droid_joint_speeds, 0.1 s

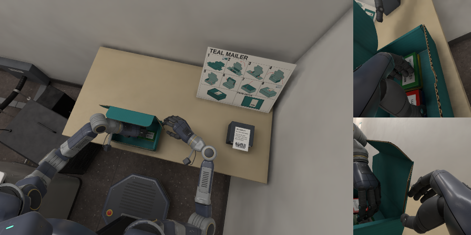R joints 74 41 -75 88 117 -62 -57, 491 -157 990, 14 74 -66, 56 49 66, 35, tips 15 22 124, 20 71 125, 4 72 125, -13 73 122, -27 75 109. L joints 30 36 -63 96 53 -77 -31, 437 -1 890, 1 -2 -100, -29 96 -3, 67, tips 15 -6 124, 21 -88 125, 4 -88 125, -13 -88 122, -27 -90 109. Torso joints 602. Base. Camera 263 -257 1883, 31 7 -95, 23 -97 0

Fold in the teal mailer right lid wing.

[0.01, -0.08, -0.24, 0.26, -0.15, 0.30, 0.14, 0.63, 0.000, 0.000, 0.000, 0.000, 0.000, 0.000, 0.000, 0.000, 0.000, 0.000, 0.000, 0.000, 0.000, 0.000, 0.000, 0.00, -0.01, 0.00, -0.01, 0.00, 0.01, -0.01, 0.28, 0.000, 0.000, 0.000, 0.000, 0.000, 0.000, 0.000, 0.000, 0.000, 0.000, 0.000, 0.000, 0.000, 0.000, 0.000, 0.004, 0.000, 0.000, 0.00]
